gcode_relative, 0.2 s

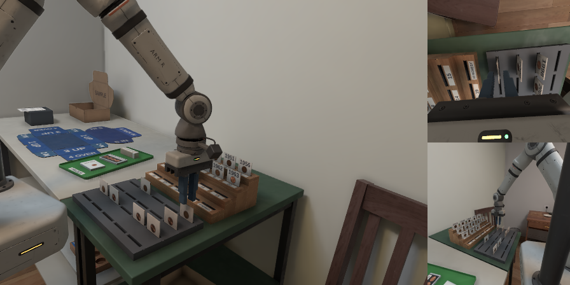R 344 399 901, 0 -1 -100, -22 -98 1, 17. Base. Camera 733 -134 1238, -50 82 -28, 84 54 8

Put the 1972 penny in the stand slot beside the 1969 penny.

G91 G1 X0.3 Y0.5 Z-2.7
